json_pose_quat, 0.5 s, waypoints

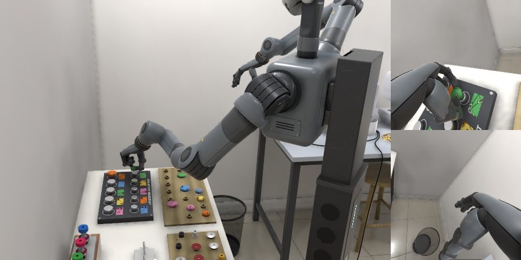R 444 -414 306, 0 0 -100, 100 0 0, 96, tips 17 -13 122, 29 106 123, 6 107 125, -18 107 121. L 664 131 45, 0 0 -100, -100 -8 0, 12, tips 15 -27 108, 26 -65 110, 6 -45 63, -14 -42 56. Base. Camera -337 1243 818, 50 -78 -37, -84 -54 2
{"right": {"position": [0.444, -0.414, 0.306], "rotation": [0.000, 0.707, 0.707, 0.001], "gripper": 0.096, "thumb": [0.017, -0.013, 0.122], "index": [0.029, 0.106, 0.123], "middle": [0.006, 0.107, 0.125], "ring": [-0.018, 0.107, 0.121]}, "left": {"position": [0.664, 0.131, 0.045], "rotation": [0.001, -0.734, 0.679, 0.000], "gripper": 0.012, "thumb": [0.015, -0.027, 0.108], "index": [0.026, -0.065, 0.110], "middle": [0.006, -0.045, 0.063], "ring": [-0.014, -0.042, 0.056]}, "base": [0.000, 0.000, 0.000]}

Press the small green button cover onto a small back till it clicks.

{"left": {"position": [0.664, 0.130, 0.023], "gripper": 0.000, "thumb": [0.023, -0.058, 0.090], "index": [0.024, -0.036, 0.088], "middle": [0.006, -0.045, 0.064], "ring": [-0.013, -0.043, 0.056]}}
